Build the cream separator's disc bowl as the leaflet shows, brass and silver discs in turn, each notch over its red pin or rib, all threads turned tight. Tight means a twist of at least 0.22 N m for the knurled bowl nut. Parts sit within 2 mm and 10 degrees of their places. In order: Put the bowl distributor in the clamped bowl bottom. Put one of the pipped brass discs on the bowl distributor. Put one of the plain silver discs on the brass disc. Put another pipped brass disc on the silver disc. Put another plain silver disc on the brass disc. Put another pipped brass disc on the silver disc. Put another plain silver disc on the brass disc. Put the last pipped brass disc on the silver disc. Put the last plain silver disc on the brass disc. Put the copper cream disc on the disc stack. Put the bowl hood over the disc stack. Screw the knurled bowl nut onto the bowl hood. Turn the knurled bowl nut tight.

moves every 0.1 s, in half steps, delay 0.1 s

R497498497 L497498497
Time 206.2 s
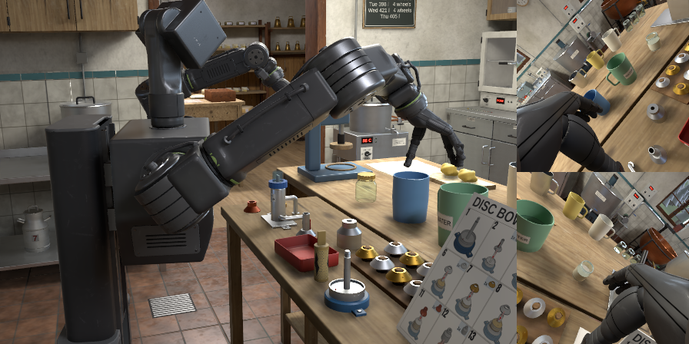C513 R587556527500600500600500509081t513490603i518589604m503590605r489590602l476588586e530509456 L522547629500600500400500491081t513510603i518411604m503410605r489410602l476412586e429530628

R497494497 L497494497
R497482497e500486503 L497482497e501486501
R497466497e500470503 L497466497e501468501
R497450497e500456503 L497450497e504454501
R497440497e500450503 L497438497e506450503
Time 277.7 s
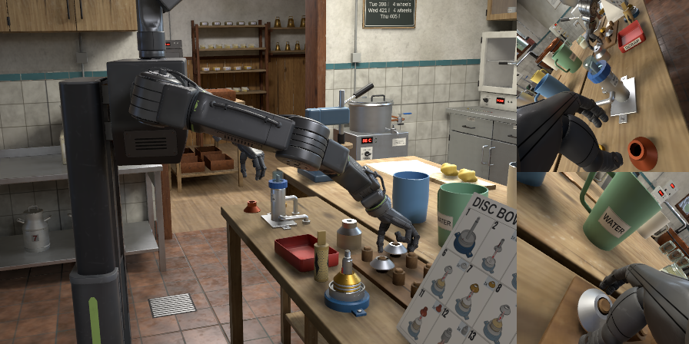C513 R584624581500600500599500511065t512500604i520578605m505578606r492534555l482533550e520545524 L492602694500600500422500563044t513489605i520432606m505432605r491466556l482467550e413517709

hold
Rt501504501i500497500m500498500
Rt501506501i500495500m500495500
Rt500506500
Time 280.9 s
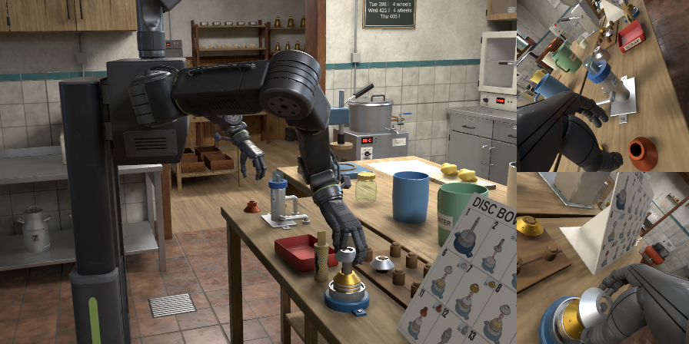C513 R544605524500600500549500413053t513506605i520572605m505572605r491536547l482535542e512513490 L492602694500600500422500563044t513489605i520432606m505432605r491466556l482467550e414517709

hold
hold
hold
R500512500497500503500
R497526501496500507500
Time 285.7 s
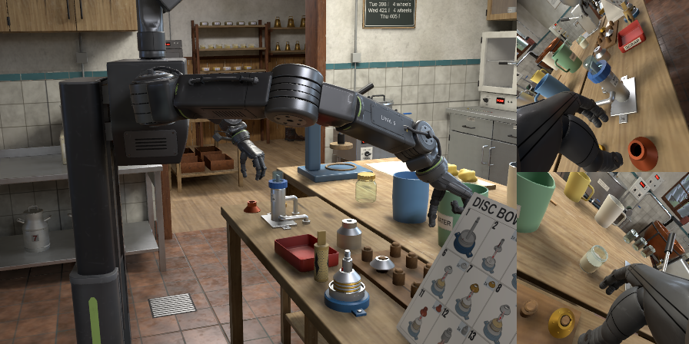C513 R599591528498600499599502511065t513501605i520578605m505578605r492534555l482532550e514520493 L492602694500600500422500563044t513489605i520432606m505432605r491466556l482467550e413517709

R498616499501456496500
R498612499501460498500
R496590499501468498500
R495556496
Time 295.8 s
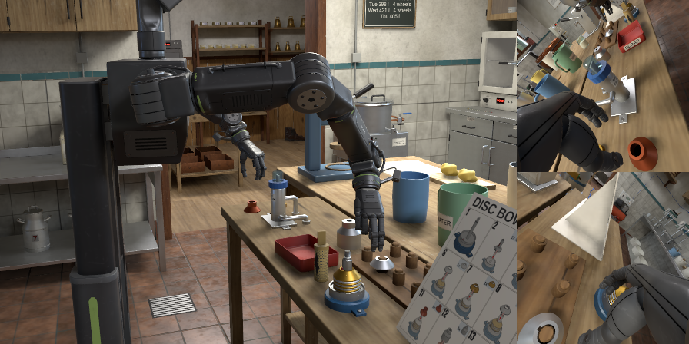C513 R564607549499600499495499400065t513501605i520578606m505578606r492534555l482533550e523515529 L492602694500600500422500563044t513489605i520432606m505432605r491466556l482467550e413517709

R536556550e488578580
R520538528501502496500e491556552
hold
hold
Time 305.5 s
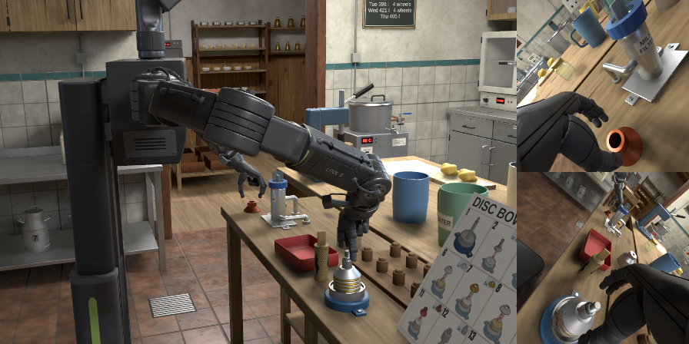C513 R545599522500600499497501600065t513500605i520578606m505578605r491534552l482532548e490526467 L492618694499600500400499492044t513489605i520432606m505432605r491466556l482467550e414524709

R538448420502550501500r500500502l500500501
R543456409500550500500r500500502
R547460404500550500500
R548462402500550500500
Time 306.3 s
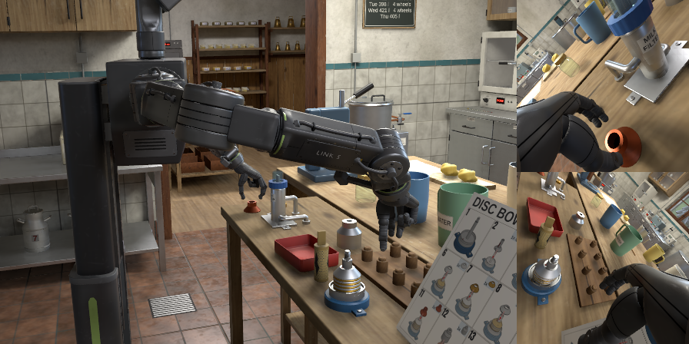C513 R560585492499600500552500586065t513500605i520578606m505578605r492534555l482532550e479523461 L492619694500600500401500489044t513489605i520432606m505432605r491466556l482467550e415525709

R522482455501524498500 L498498499500498500500
R509490480
hold
R498498499498500499500 L497500501
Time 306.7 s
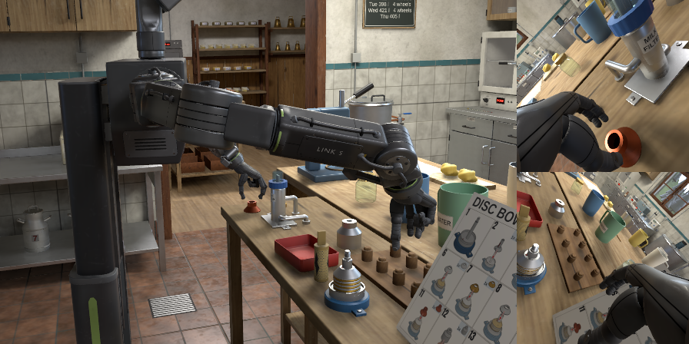C513 R563582485500600501563500578065t513500605i520578606m505578605r492534555l482532550e479522460 L492619694500600500401500488044t513489605i520432606m505432605r491466556l482467550e415525709

hold
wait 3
R497498501
R499498504 L496498499
hold
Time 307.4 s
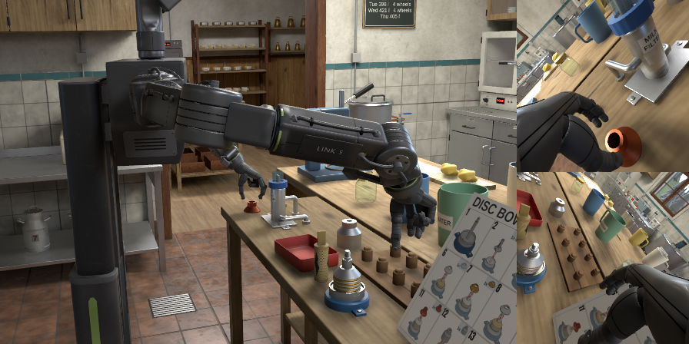C513 R563582485500600500562500578065t513500605i520578606m505578605r492534555l482532550e479522460 L492619694500600500401500488044t513489605i520432606m505432605r491466556l482467550e415525709

hold
hold
L497510501
L499522504500502500500
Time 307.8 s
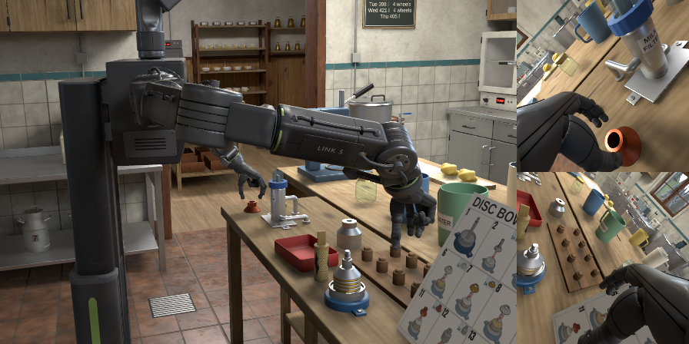C513 R564582485500600500562500578065t513500605i520578606m505578605r492534555l482532550e479522460 L492619694500600500401500488044t513489605i520432606m505432605r491466556l482467550e415525709

L499530502
L499530502e527506507
Re502492501 L497520501e521504505
hold
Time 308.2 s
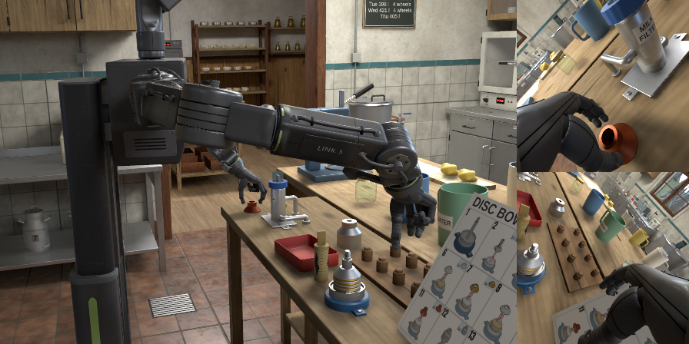C513 R564582485500600500562500578065t513500605i520578606m505578605r492534555l482532550e479522460 L492624694500600500401500489044t513489605i520432606m505432605r491466556l482467550e418527710

hold
L498500499
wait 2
Lt500494500i500505500m500506500
Lt500488500i500511500m500511500
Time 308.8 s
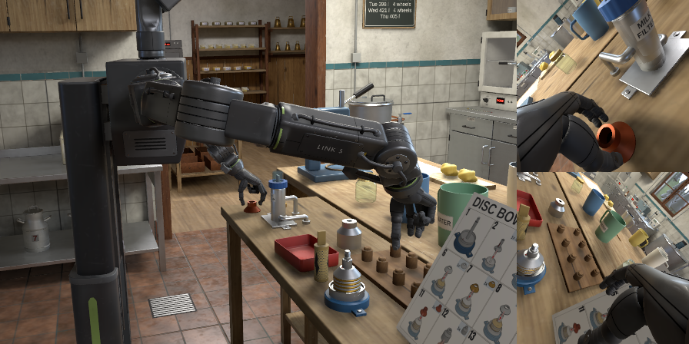C513 R564582485500600500562500578065t513500605i520578606m505578605r492534555l482532550e479521461 L492624694500600500401500489044t513489605i520432606m505432605r491466556l482467550e420527710

Lt500488500i500512500m500512500
Lt500497500i500504500m500503500
Lt500495499i500502499m500501499r500500499l501500499
Lt501489497i499504498m500503498r500500497l501500498
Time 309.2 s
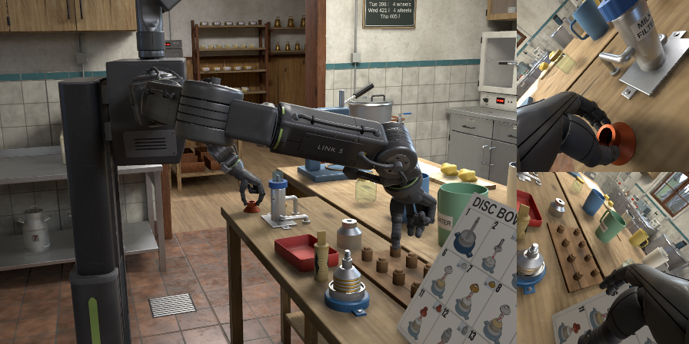C513 R564582485500600500562500578065t513500605i520578606m505578605r492534555l482532550e479521461 L492624694500600500401500489027t513481605i520441606m505441606r491466556l482467550e420527710

Lt501485496i499506498m500506498
Ll501500498
L498494499t501487497i499508499m500508498r500500498l501500498
L498484499r500500498
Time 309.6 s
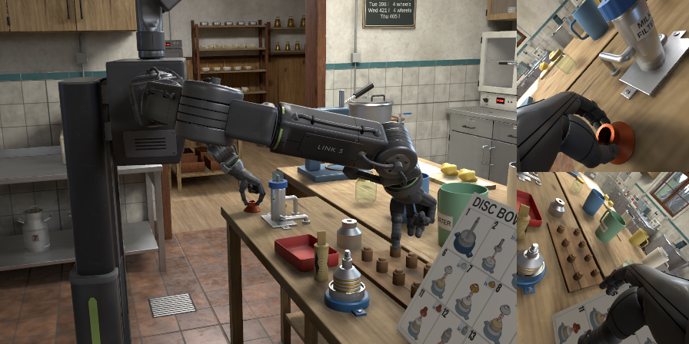C513 R564582485500600500562500578065t513500605i520578606m505578605r492534555l482532550e479521461 L492624694500600500401500489025t513478604i520441605m505441605r492466553l483467548e420527710

L498464499501502498500r500500498l500500498
L498438499501506498500r500500498l500500498
L503412492501510498500
L508390482500516500500t501486496r500500498l500500498
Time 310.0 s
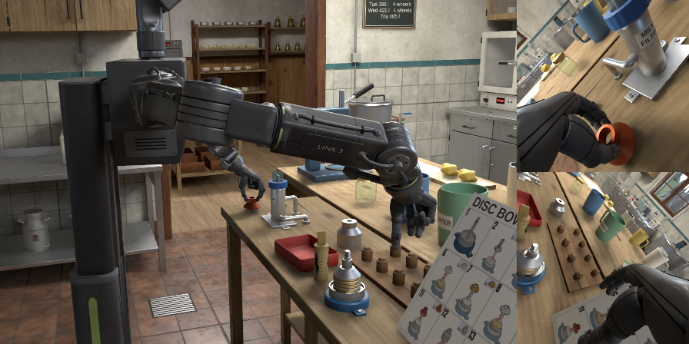C513 R564582485500600500562500578065t513500605i520578606m505578605r492534555l482532550e479521461 L492619694500600500400500490025t513479604i519442605m505442605r492466551l483467546e416525709

L518380464500518500500
R498500499 L528380448500520500500
L536384436500520500500r500499498l500499499
L540388431500520500500
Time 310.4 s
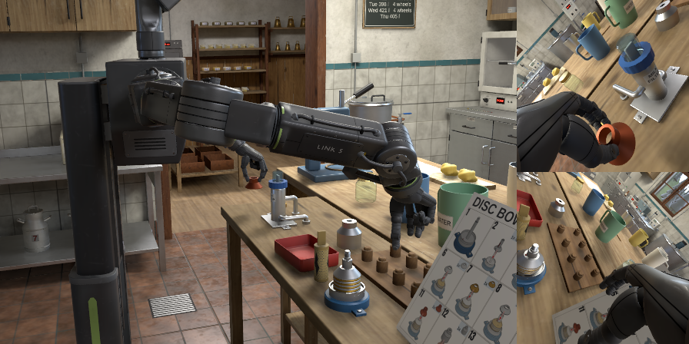C513 R564582485500600500562500578065t513500605i520578606m505578605r492534555l482532550e479521461 L495601690500600500400500499025t513479604i519442606m505442605r492466549l482467544e411516708

L543400422500520500500
L547418410498522499500
L554444396498522499500
L559470387498520499500
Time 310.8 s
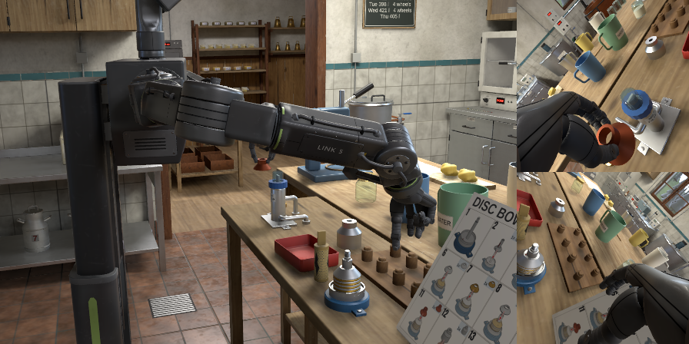C513 R564582485500600500562500578065t513500605i520578606m505578605r492534555l482532550e479521461 L502584677500600501401500511025t513479604i520442606m505442605r492465548l482466544e414514709

L561488381500520500500
L560496379500518500500
L557500376501518498500
L553504374499518497500
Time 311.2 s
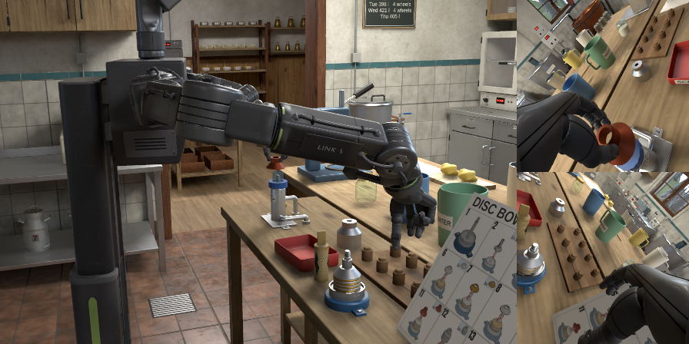C513 R564582485500600500562500578065t513500605i520578606m505578605r492534555l482532550e479521461 L512580657499600501403499523025t513479604i520442606m505442605r492465548l482466544e434523712

L552506372499520497500
L550508371498520499500e643554457
L545510372498520499500e642542440
L543510371501520498500e635536431
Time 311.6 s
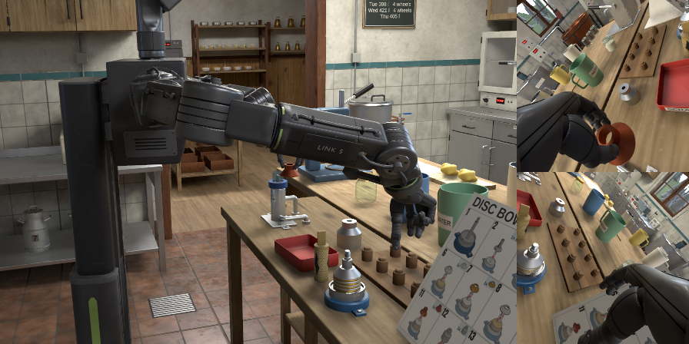C513 R564582485500600500562500578065t513500605i520578606m505578605r492534555l482532550e479521460 L521581636500600500406500533025t513479604i520442606m505442605r492465548l482466544e458534707

L540512370501520498500e625536422
L540512370501520498500e615538414
L538512369498518499500e608530404
L536512369498518499500
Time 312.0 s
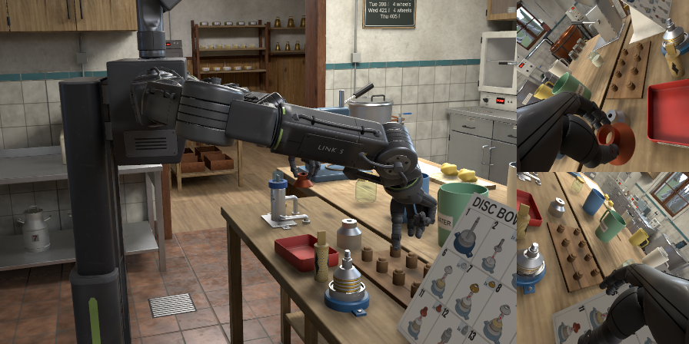C513 R564582485500600500562500578065t513500605i520578606m505578605r492534555l482532550e479521460 L529583614500600501410499544025t513479604i520442606m505442605r492465548l482466544e480541695

L534510368498518499500
L529510369498520499500
L528512368498520499500
L523512369499520497500t500487497i500507498r500499499l500499499
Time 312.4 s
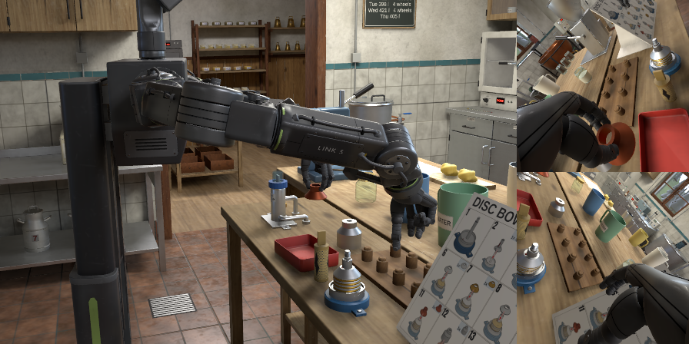C513 R564582485500600500562500578065t513500605i520578606m505578605r492534555l482532550e479521460 L535585591499600501415499553025t513479604i520442606m505442605r492465548l482466544e496545677

L523512369499520497500e552508383
L523510369499520497500e545502380
L521510368498518499500e536502375
L517512367498518499500e526502374
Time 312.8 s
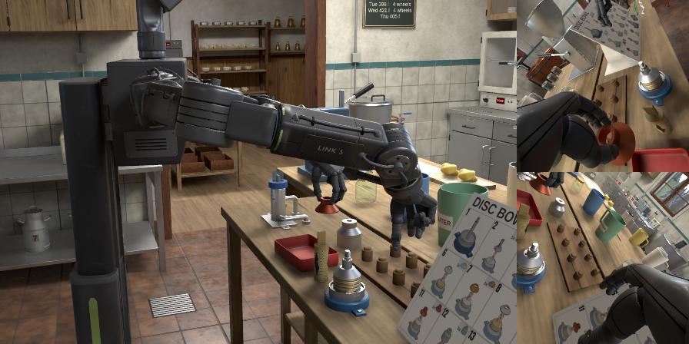C513 R564582485500600500562500578065t513500605i520578606m505578605r492534555l482532550e479521460 L540588569500600501422499563024t512479604i520443605m505442605r492465547l482465543e505547657

L514512365498518499500e517500373
L511512367498520499500
L509514368499520497500
L510516370499520497500
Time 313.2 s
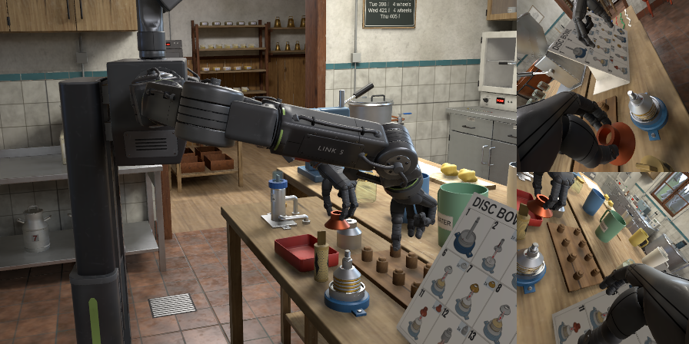C513 R564582485500600500562500578065t513500605i520578606m505578605r492534555l482532550e479521460 L542590545499600501430499571024t512479604i521443605m505442605r492465547l482465543e509546636

L508528389499518497500
L505544422496516499500
L502546456496512499500
L503532484t501486496i499505499r499499500
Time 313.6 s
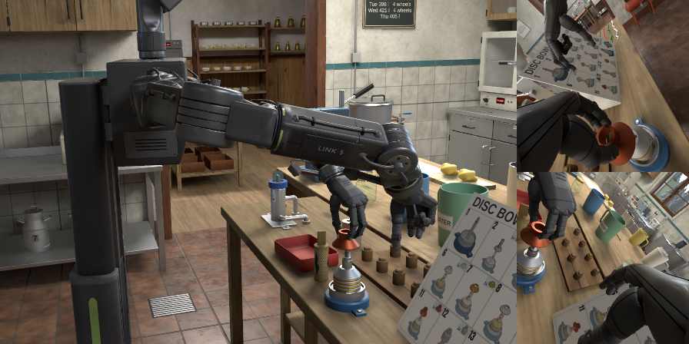C513 R564582485500600500562500578065t513500605i520578606m505578605r492534555l482532550e479521460 L544594526499600501438499578024t512479604i521443605m505442605r492465547l482465543e506547616

hold
hold
hold
hold
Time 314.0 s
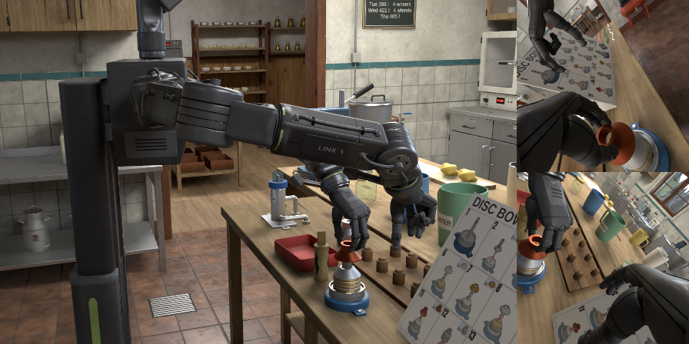C513 R564582485500600500562500578065t513500605i520578606m505578605r492534555l482532550e479521460 L544599523500600500440500580024t512479604i520442605m505442605r491464547l482465543e504549613

hold
L497498503
L496504505
L496516507496500499500
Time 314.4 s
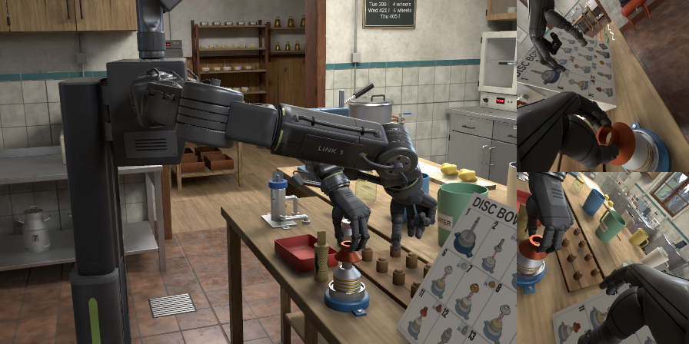C513 R564582485500600500562500578065t513500605i520578606m505578605r492534555l482532550e479521460 L544599523500600500440500580024t512479604i520442605m505442605r491464547l482465543e504549613

L496526507
L494532504
L495532503
L496532501t502486496i498506498
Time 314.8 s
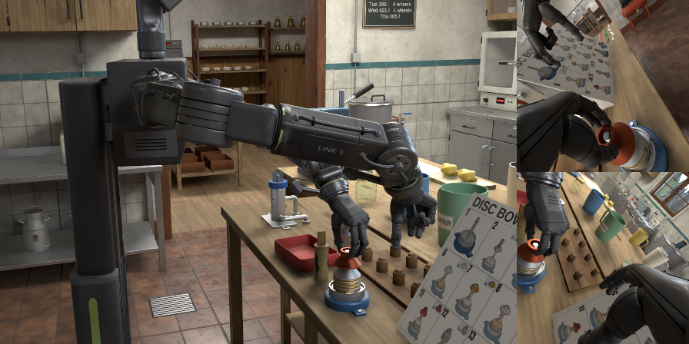C513 R564582485500600500562500578065t513500605i520578606m505578605r492534555l482532550e479521460 L544603524500600498440501580024t512479604i520442605m505442605r491464547l482465543e504551614

L497524501
L497514501
hold
L497500503
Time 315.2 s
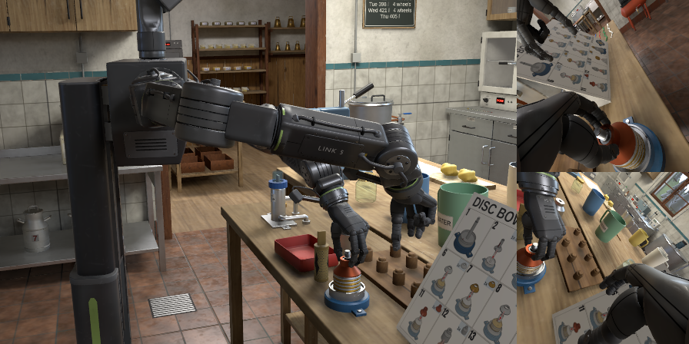C513 R564582485500600500562500578065t513500605i520578606m505578605r492534555l482532550e479521460 L544607524500600498440501580024t513479604i520442605m505442605r491464547l482465543e502554613

hold
hold
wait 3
L496496505
Le503492499
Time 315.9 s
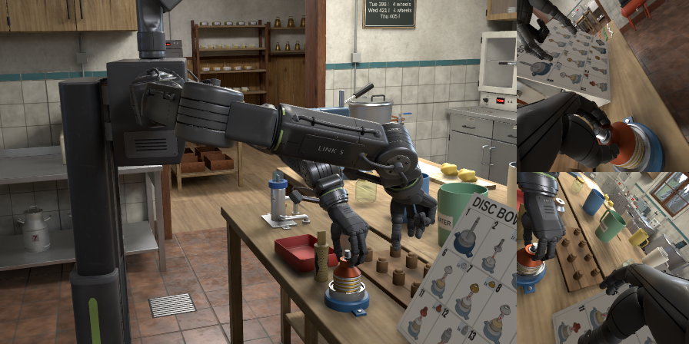C513 R564582485500600500562500578065t513500605i520578606m505578605r492534555l482532550e479521460 L544607524500600498440502580024t514479604i520442605m505442605r491464547l482465543e502554613

hold
Lt500487497
hold
hold
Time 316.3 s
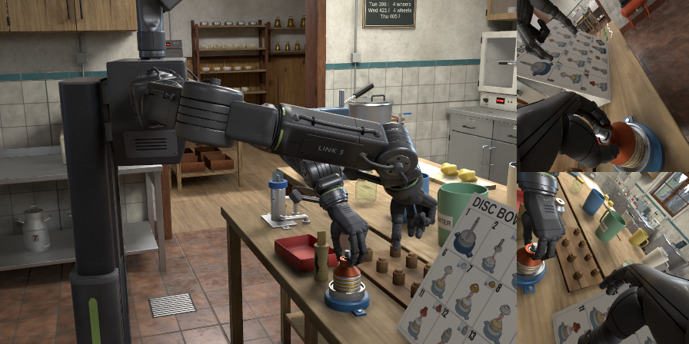C513 R564582485500600500562500578065t513500605i520578606m505578605r492534555l482532550e479521460 L544607524500600498440502580024t514478604i520442605m505442605r491464547l482465543e503553613

Lt500493499i500504500m500504499
Lt501500500i500499500m500501500
Lt500501500m500499500
Lt500501500i500498500m500498500
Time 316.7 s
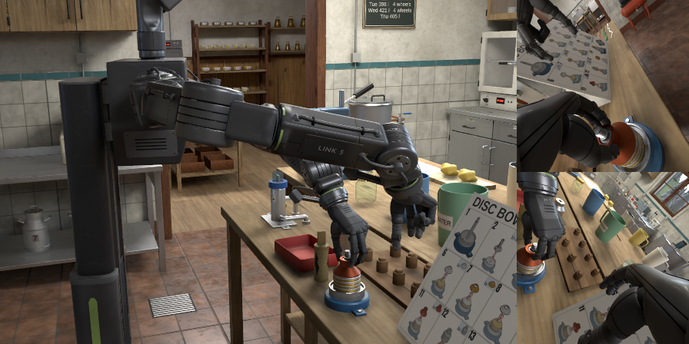C513 R564582485500600500562500578065t513500605i520578606m505578605r492534555l482532550e479521460 L544607524500600498440502580026t514480605i520441605m505441606r491464547l482465543e503553613

Lt500502500i500498500m500498500
Lt500503500i500497500m500497500
Lt499509500i500492500m500492500r500502502l500501503
Lt499511500i500490500m500490500r500501503
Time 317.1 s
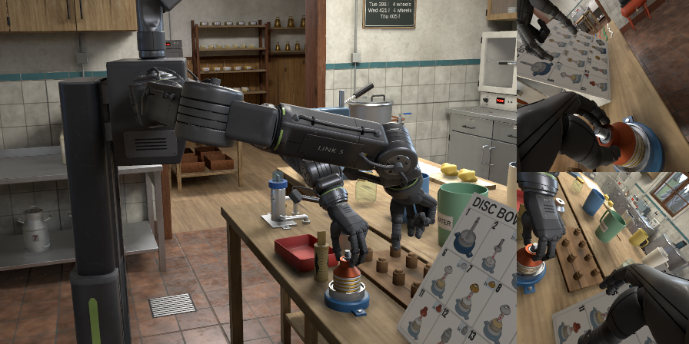C513 R564582485500600500562500578065t513500605i520578606m505578605r492534555l482532550e479521460 L544607524500600498440502580032t514482605i520438605m505438606r491464547l482465543e503553613

Lr500502506l501502505
Ll500500503
Lr500500503l500500503
Lt500501500r500500502l500500501
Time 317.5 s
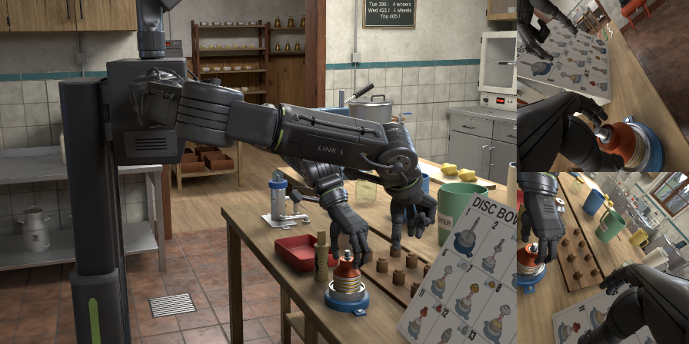C513 R564582485500600500562500578065t513500605i520578606m505578605r492534555l482532550e479521460 L544607524500600498440502580051t513492605i520429605m505429606r491466553l481466548e503553613

Lt500501500l501500501
Lr500500502l501500501
hold
Ll500500501
L499480504500504500500
L500450506502510501500
L514434526502518501500
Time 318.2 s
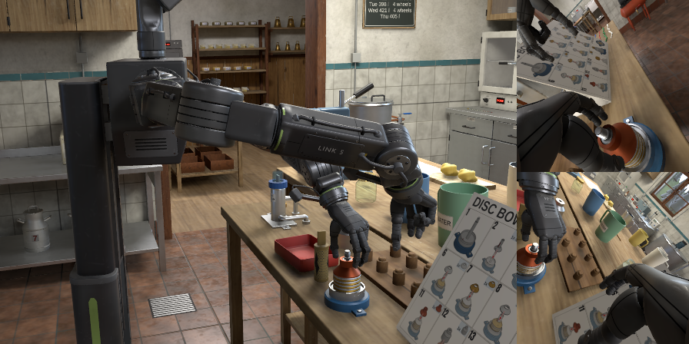C513 R564582485500600500562500578065t513500605i520578606m505578605r492534555l482532550e479521460 L544606524500600499441501581052t513493605i520429605m505429606r491466555l482467550e503553614

L537438559503524499500
L555460592502528501500
L563484614502530501500
L562504624500530500500e514486577
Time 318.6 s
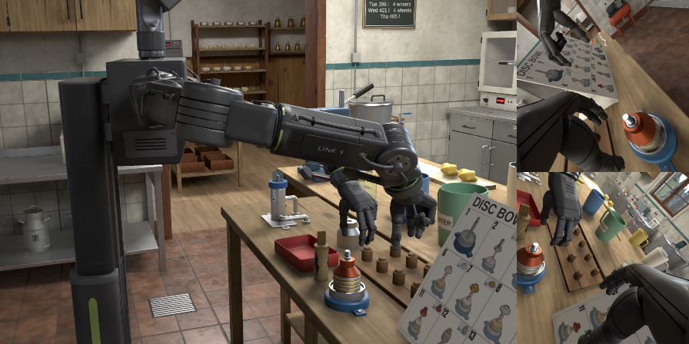C513 R564582485500600500562500578065t513500605i520578606m505578605r492534555l482532550e479521460 L550597534500600500453500588052t513493605i520429605m505429606r491466555l482467550e507548621

L556514629500528500500e511490575
L548518632500528500500e502498575
L539520635500528500500
L527520638500528500500
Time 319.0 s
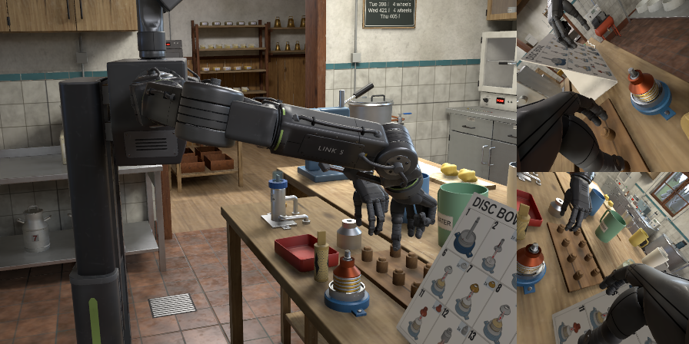C513 R564582485500600500562500578065t513500605i520578606m505578605r492534555l482532550e479521460 L560599555500600500468500595052t513493605i520429605m505429606r491466555l482467550e508547634

L518520641500528500500
L507520642500528500500
L496522642500528500500
L488520642500528500500e476508578
